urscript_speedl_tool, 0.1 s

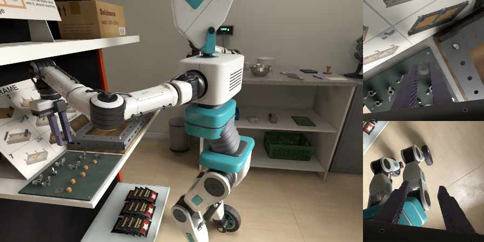R 124 328 1303, 15 96 -25, 86 0 50, 56. L -439 370 678, 0 100 0, 48 0 88, 21. Base. Camera 435, -1 40 92, 100 1 0

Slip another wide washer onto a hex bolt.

speedl(in_tool([0.000, 0.000, 0.000, 0.00, 0.00, 0.00]), a=5) # right
rq_move(143) # right
speedl(in_tool([0.149, 0.182, -0.018, 0.00, 0.00, 0.00]), a=5) # left
rq_move(254) # left
set_base([0.000, 0.000, 0.00])
